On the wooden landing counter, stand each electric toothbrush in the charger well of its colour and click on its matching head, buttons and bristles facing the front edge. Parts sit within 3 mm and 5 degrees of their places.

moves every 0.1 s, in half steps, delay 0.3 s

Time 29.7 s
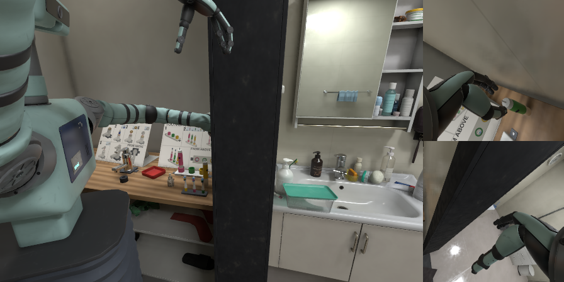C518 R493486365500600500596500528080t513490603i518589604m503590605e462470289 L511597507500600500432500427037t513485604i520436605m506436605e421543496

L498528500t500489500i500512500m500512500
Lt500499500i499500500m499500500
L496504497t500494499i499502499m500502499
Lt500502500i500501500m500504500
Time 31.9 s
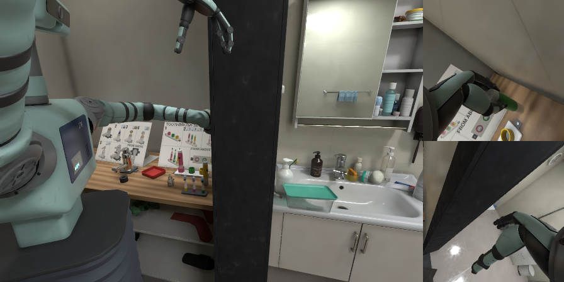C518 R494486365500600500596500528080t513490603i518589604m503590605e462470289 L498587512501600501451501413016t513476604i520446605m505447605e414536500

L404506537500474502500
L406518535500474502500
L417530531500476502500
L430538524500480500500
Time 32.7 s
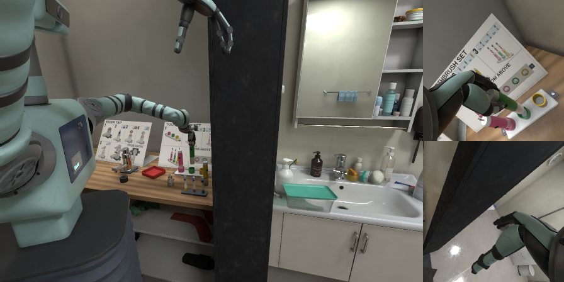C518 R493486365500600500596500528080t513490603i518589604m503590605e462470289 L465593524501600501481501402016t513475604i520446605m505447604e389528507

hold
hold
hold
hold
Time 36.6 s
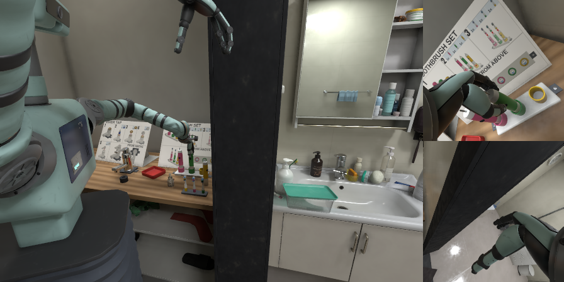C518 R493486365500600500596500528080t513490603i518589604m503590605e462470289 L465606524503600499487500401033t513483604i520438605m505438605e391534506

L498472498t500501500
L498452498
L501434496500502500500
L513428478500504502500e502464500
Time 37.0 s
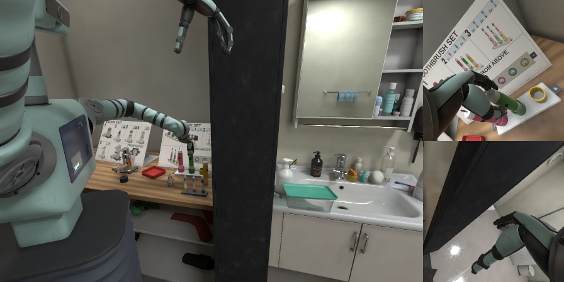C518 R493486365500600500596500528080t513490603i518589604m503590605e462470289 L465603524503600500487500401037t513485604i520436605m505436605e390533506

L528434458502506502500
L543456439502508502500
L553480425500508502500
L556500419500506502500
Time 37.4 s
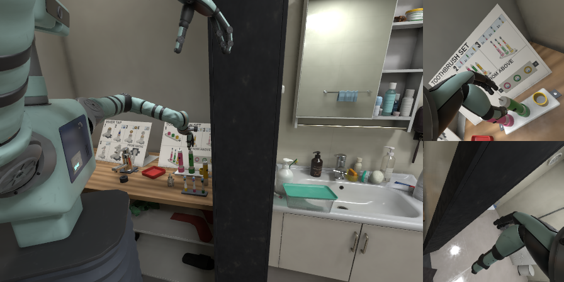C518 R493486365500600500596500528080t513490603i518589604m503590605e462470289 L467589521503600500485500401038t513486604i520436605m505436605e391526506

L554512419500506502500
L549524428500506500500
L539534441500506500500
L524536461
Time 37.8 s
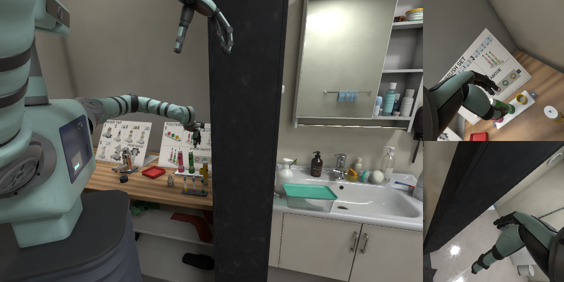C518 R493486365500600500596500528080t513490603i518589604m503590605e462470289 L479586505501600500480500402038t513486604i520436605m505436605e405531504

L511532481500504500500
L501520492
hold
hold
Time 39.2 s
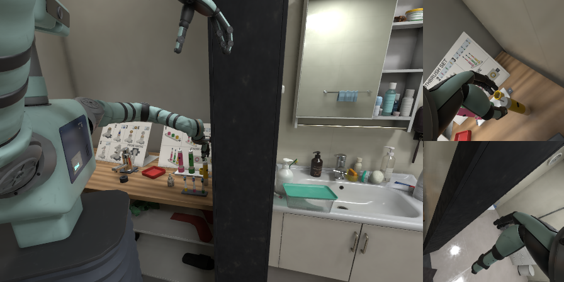C518 R493486365500600500596500528080t513490603i518589604m503590605e462470289 L487600494500600500475500403038t513486604i520436605m505436605e414542500

L496512499t500494500i500505500m500505500
Lt500496499i499502499
L498502498t501491498i499503499m500503499
Lt501485496i499507498m500507498
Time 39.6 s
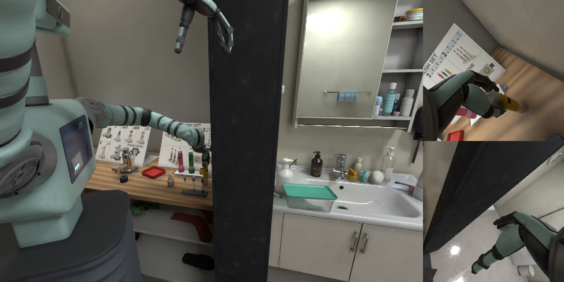C518 R493486365500600500596500528080t513490603i518589604m503590605e462470289 L487609494500600500475500403020t513477604i520445605m505444605e415545499

L498504500t501487496
Lt501487496i499508498m500507497
hold
hold
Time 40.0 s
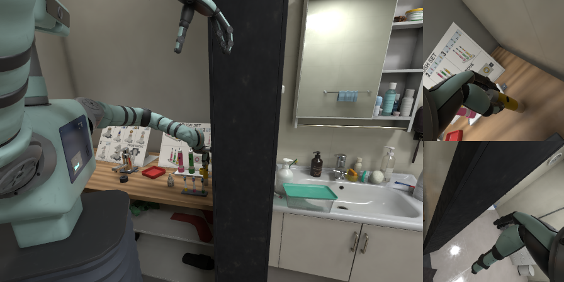C518 R493486365500600500596500528080t513490603i518589604m503590605e462470289 L487610494500600500475500403017t513475604i520445605m505445605e415546499

L500492500500504500500m500507498
L498478500500508500500
L498460500500518500500t501489497i499506498m500506498
L497448504500526500500t501492498i499505499m500504498
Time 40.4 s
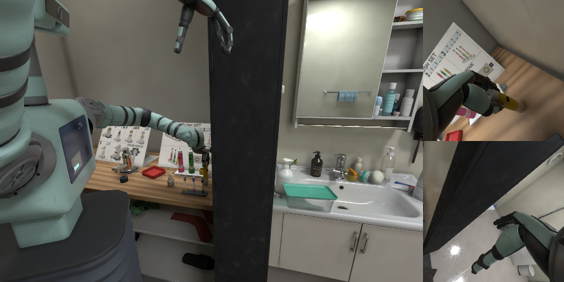C518 R493486365500600500596500528080t513490603i518589604m503590605e462470289 L487609494500600500474500404017t513475604i520446605m505445605e414545499

L494444511500532500500t501490497m500505498
L494444517500536500500t501488497i499506499m500506498
L492448527500536498500t501486496i499507498
L491454535500538498500
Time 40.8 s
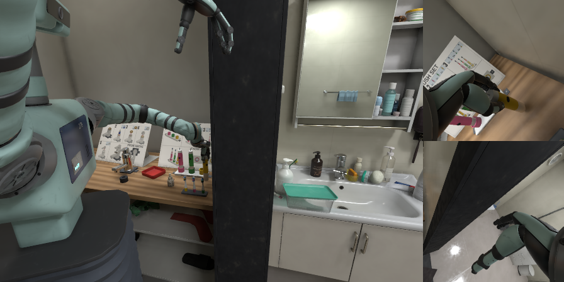C518 R494486365500600500596500528080t513490603i518589604m503590605e462470289 L486599495500600500456500410017t513475604i520446605m505445605e409539502

L490458541500538500500t501486496i498509498m499508497
L487464547500536500500
L487476551500536500500
L486486555500538500500
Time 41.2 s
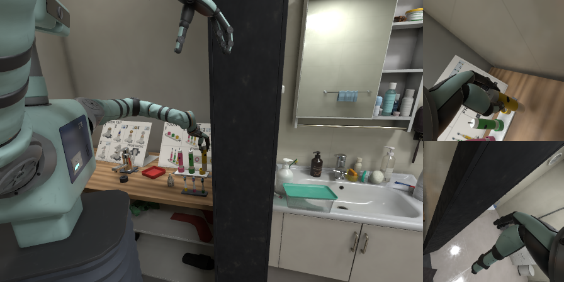C518 R493486365500600500596500528080t513490603i518589604m503590605e462470289 L485588502500600500432500426017t513475604i520446605m505445605e398531506

L486502555500538500500
L487518551500538500500
L489532537500536500500
L493540521500532498500e500508500
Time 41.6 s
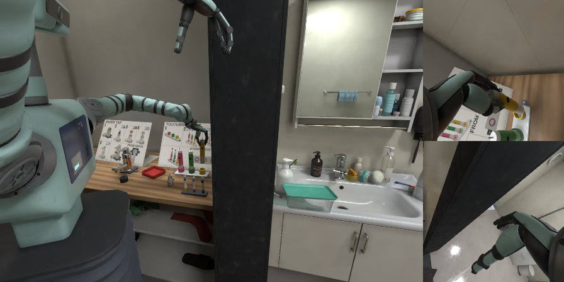C518 R493486365500600500596500528080t513490603i518589604m503590605e462470289 L482586516500600500412500452017t513475604i520446606m505446605e390527507

Re500498498 L497538510500524498500e502512500
L497528504502518498500
L496520497502510500500
L498500500500504500500
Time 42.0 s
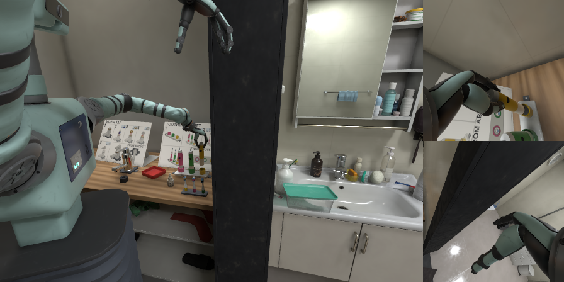C518 R493485365500600500596500528080t513490603i518589604m503590605e462469289 L481593520501600500405500470017t513475604i520446606m505446605e388528507

hold
L498498498
hold
hold
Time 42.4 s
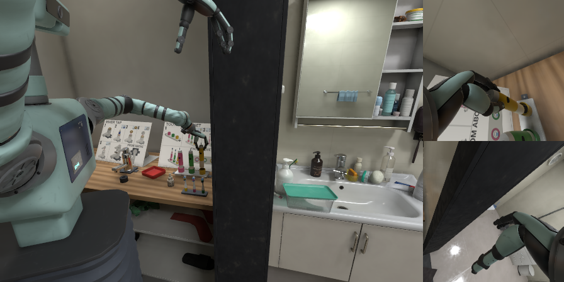C518 R493486365500600500596500528080t513490603i518589604m503590605e462470289 L481596521500600500403500475017t513475604i520446606m505446605e388530507

hold
L500504498498502500500
L501510496494504497500t500485495i499508497
L499514496
L498514498
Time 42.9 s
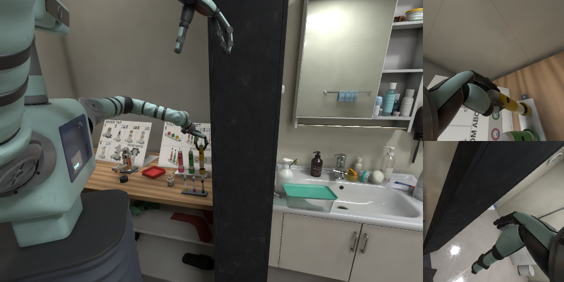C518 R493486365500600500596500528080t513490603i518589604m503590605e462470289 L481596520501600498403500476017t513475604i520446606m505446605e389531507

L498514498
L498514498
L498510500
L498504500
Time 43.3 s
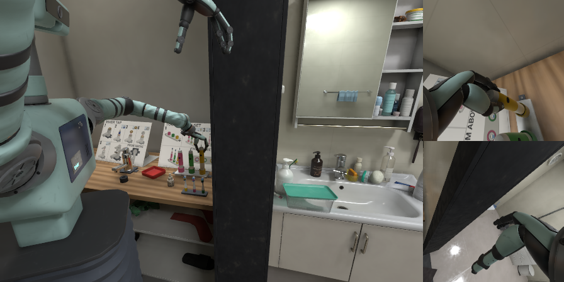C518 R493486365500600500596500528080t513490603i518589604m503590605e462470289 L481599520502600497403501477016t512475604i520447605m505446605e389532507

hold
L498500498
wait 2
L498508498
L498518498
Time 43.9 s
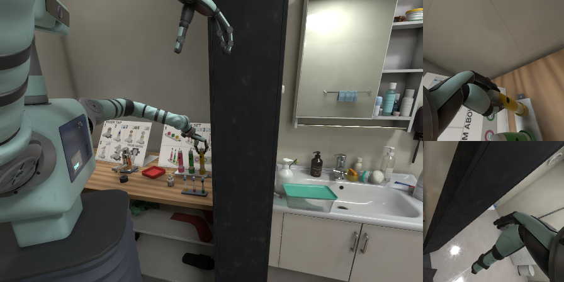C518 R493486365500600500596500528080t513490603i518589604m503590605e462470289 L481601520502600497403501477016t512475604i520447605m505446605e389533507

L500518500
L500512500t501489497i499505498m500505498
L498506498t500496499i500502499m500502499
L498502498t500501500i500499500m500499500
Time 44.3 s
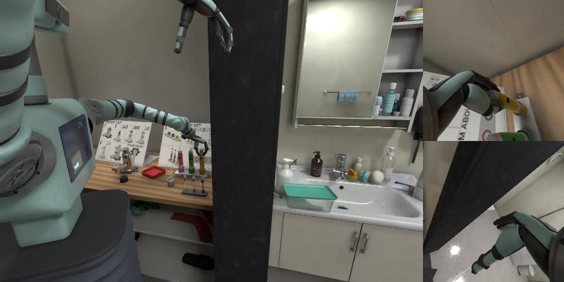C518 R493486365500600500596500528080t513490603i518589604m503590605e462470289 L481605520501600497403501477016t512475604i520447605m505446605e390535506

Lt500501500i500499500m500499500
Lt500502500i500498500m500498500
Lt500502500i500498500m500498500
Lt500506500i500494500m500494500
Lt501508500i500492500m500492500
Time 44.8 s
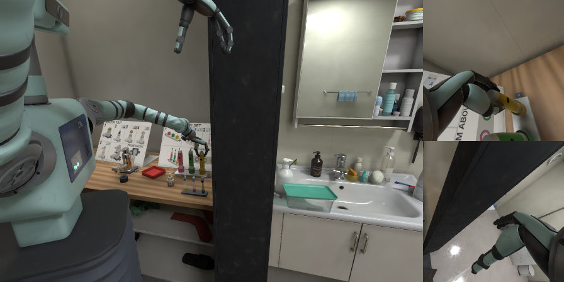C518 R493486365500600500596500528080t513490603i518589604m503590605e462470289 L481605520502600497403501477021t512478604i520444605m505444605e390536506

hold
Lm501497500
hold
L498496498t500495500i500505500m501504500
L498484498m500505500
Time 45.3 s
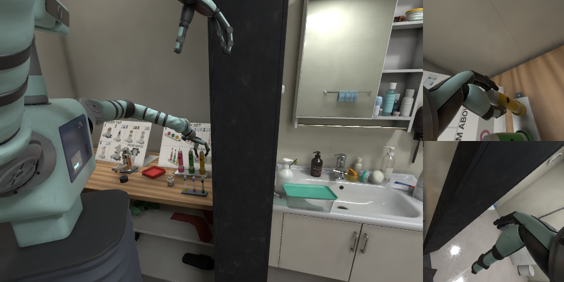C518 R493486365500600500596500528080t513490603i518589604m503590605e462470289 L481605520502600497403501477037t513485604i520436605m505436605e390536506

L498466500t500499500i499500500m499500500
L498444500498496500500t500494499i499502499m500502499
L494436487496490499500t500501500i499500500m500500501
L484444459496484499500t500495500i500503500m500503500
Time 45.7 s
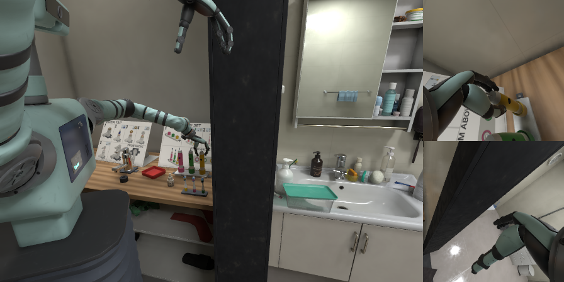C518 R493486365500600500596500528080t513490603i518589604m503590605e462470289 L481601520502600497403501477030t513482604i520440605m505439605e389534507

L471462435496482499500t501490498i500506499m500506498
L463492420494480499500t500501501i501500501m500501500
L460516411494480499500t500504501i500498501
L462526410494482499500
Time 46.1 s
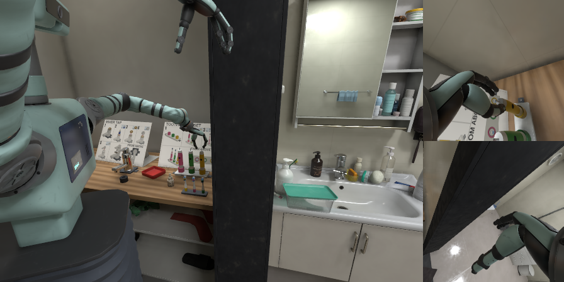C518 R493486365500600500596500528080t513490603i518589604m503590605e462470289 L478590512503600495406501466022t513477604i520443605m505442605e384525507

L462534412494484499500i500499500
L461540416496488499500
L465544422
L471548431498498500500
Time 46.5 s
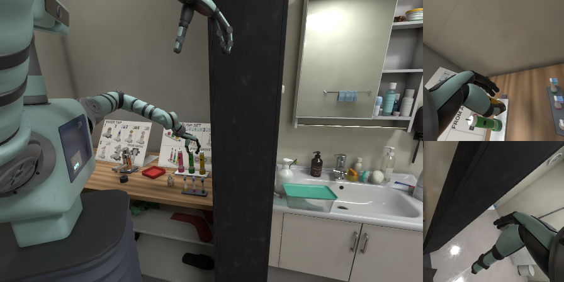C518 R493486365500600500596500528080t513490603i518589604m503590605e462470289 L470595493505600492412501453027t513480605i520441606m505441605e381525507

L477548446
L484542467
L492532485
L497518493
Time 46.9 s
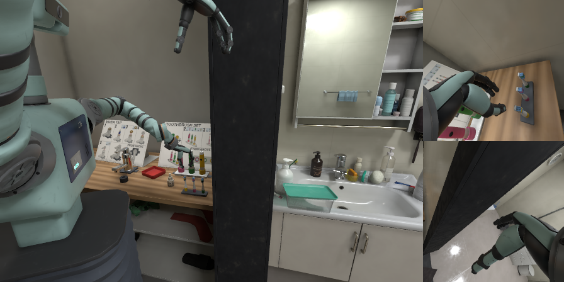C518 R493486365500600500596500528080t513490603i518589604m503590605e462470289 L463605478506599491413501451027t513480605i520441606m505441605e382534507

Le504498501
hold
hold
hold
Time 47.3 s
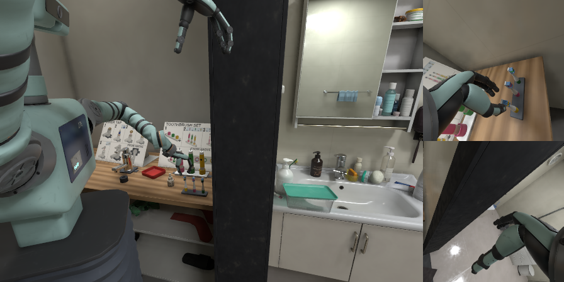C518 R493486365500600500596500528080t513490603i518589604m503590605e462470289 L462609476505599491413500451027t513480605i520441606m505441605e382537506

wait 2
L498514500
L498530500500500502500
L498546498
L500558500
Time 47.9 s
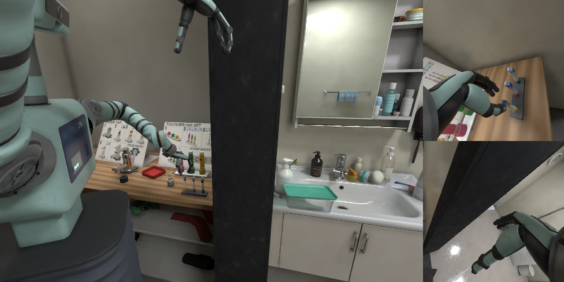C518 R493486365500600500596500528080t513490603i518589604m503590605e462470289 L462611476505599491413500451027t513480605i520441606m505441605e383538506

L500560500
L498552498t500496500i500504500m500503500
L496536497t500494500i500506500m500505500
L498522498t500494500i500506500m500505500
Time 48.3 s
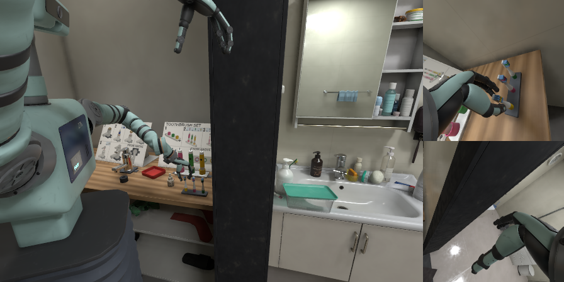C518 R493486365500600500596500528080t513490603i518589604m503590605e462470289 L462622476504599491413499451027t513480605i520441606m505441605e384546505

L498512500t500495500i500506500m500505500
Lt500495500i500506500m500505500
Lt500495500i500506500m500505500
L500500498t500495500i500507500m500505500
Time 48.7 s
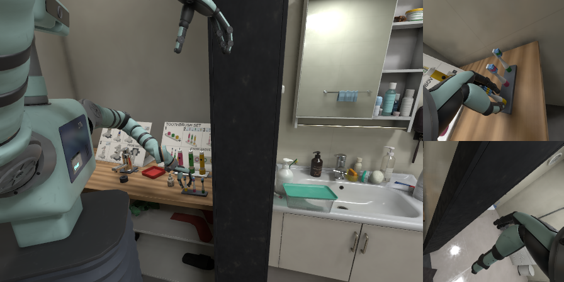C518 R493486365500600500596500528080t513490603i518589604m503590605e462470289 L462628476504599491413499451016t513475605i520447606m505446605e384551504

Lt500499500i500504500
Lt500494498i499503499m500502499
L498498500t501488495i498504497m500504497
L498488500t502484494i498506497m500506496
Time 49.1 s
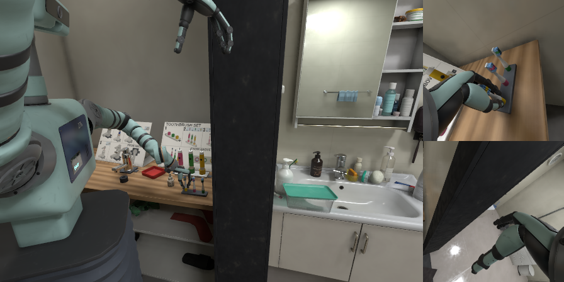C518 R493486365500600500596500528080t513490603i518589604m503590605e462470289 L462628476505599491413499451007t513472605i521453606m505451606e384551504

L500472500t501486495
L505450505i499507497
L514434512t501488496m499507497e505448511
L528428528500502500500e509442509
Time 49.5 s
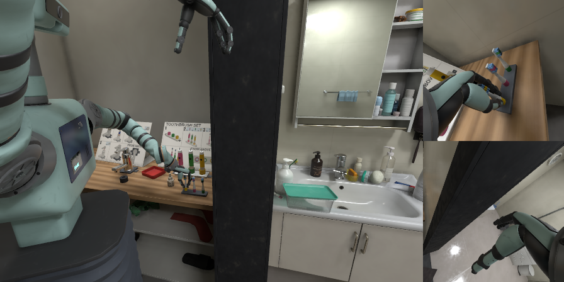C518 R493486365500600500596500528080t513490603i518589604m503590605e462470289 L462626476504599491413499451005t513469604i520453606m506450605e384548505

L540426544e509440507
L545428555500502500500
L544432561
L539436568
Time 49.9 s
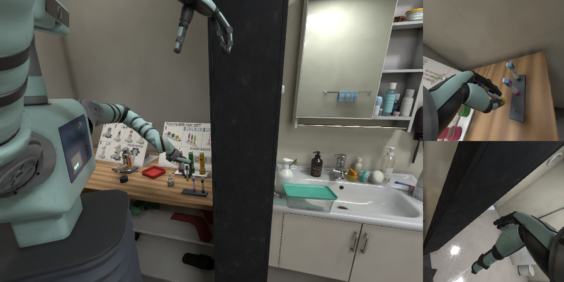C518 R493486365500600500596500528080t513490603i518589604m503590605e462470289 L467612481504599491413500451005t513470604i520453605m505451605e385536507

L534438574500502500500
L527442577
L523448580
L517458581502502498500
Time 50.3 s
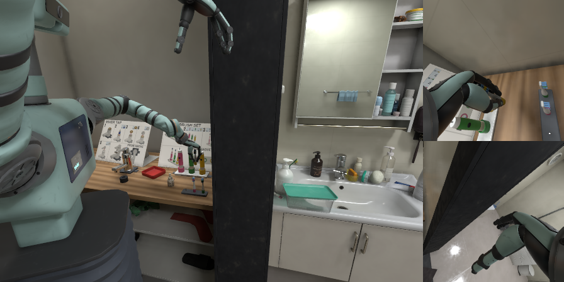C518 R493486365500600500596500528080t513490603i518589604m503590605e462470289 L477595498504599491412499453005t513470604i520454605m505451605e386527507

L510472574
L502492555
L499510534
L498514516
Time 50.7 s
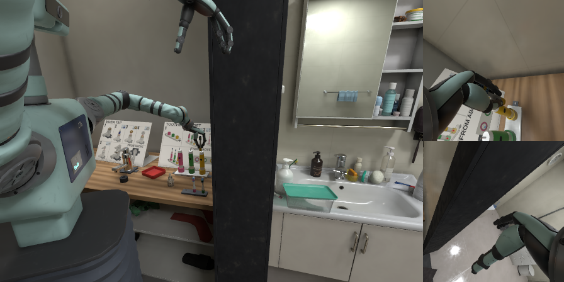C518 R493486365500600500596500528080t513490603i518589604m503590605e462470289 L481586515504599491411500454005t513470604i520454605m505451605e387524507

hold
hold
hold
hold
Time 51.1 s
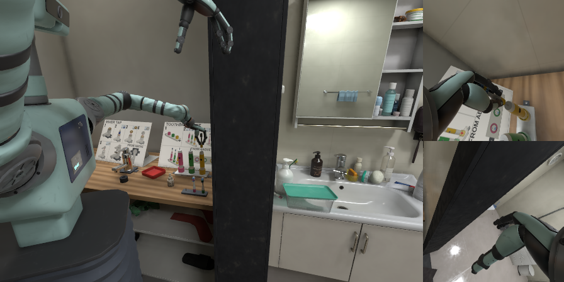C518 R493486365500600500596500528080t513490603i518589604m503590605e462470289 L481588520505599491411500454005t513470604i520454605m505451605e387525507

hold
hold
L498506498504504499500
L497514495507508497500
L496518497504506499500
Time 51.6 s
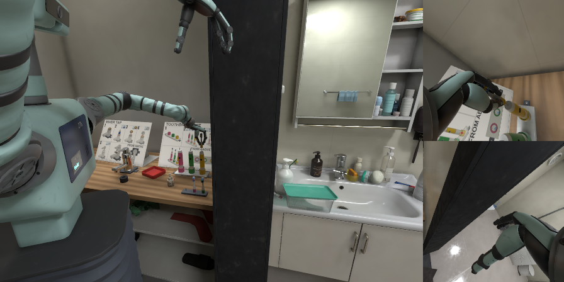C518 R493486365500600500596500528080t513490603i518589604m503590605e462470289 L481588520505600492411500454005t513470604i520454605m505451605e387525507

L496520497
L498522498
L498526498
L498526500
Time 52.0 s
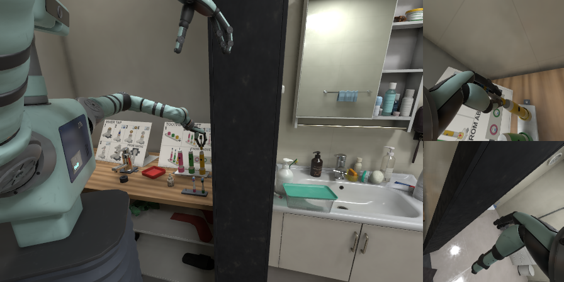C518 R493486365500600500596500528080t513490603i518589604m503590605e462470289 L481591520505600494410502457005t513470604i520454605m505451605e387527507

L498528500500500500500
hold
L498516500
L498502500
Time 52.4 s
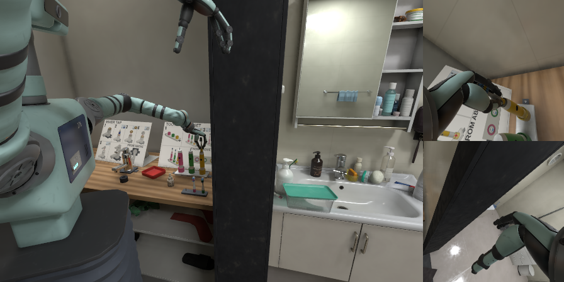C518 R493486364500600500596500528080t513490603i518589604m503590605e462470289 L481594520506600494410503457005t513470604i520454605m505451605e388529507

L498490500
L500490500
hold
hold
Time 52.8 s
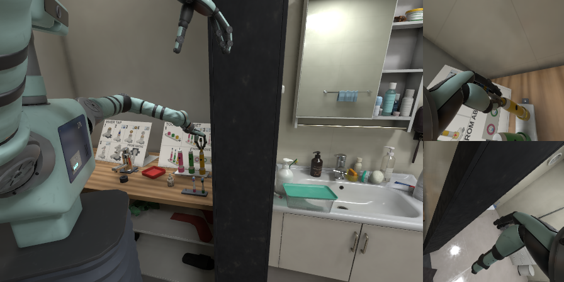C518 R493486365500600500596500528080t513490603i518589604m503590605e462470289 L481593520506600494410503457005t513470604i520454605m505451605e387528507

L498496498
hold
hold
L498502500500496500500
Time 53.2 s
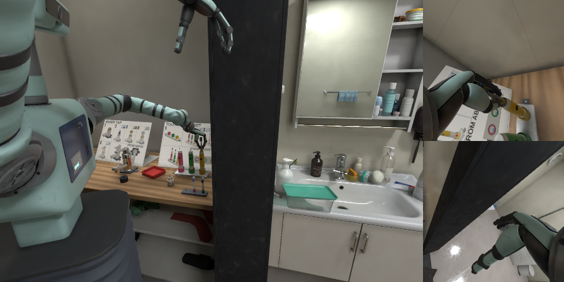C518 R493486365500600500596500528080t513490603i518589604m503590605e462470289 L481592520506600494410503457005t513470604i520454605m505451605e387528507

L498506498500494500500t501490497i499504499m500505498
L496506497502496500500t500497499i500501499m500502499
L496504497t500501500i500500499m500499500
L498502500t500501500i500499500
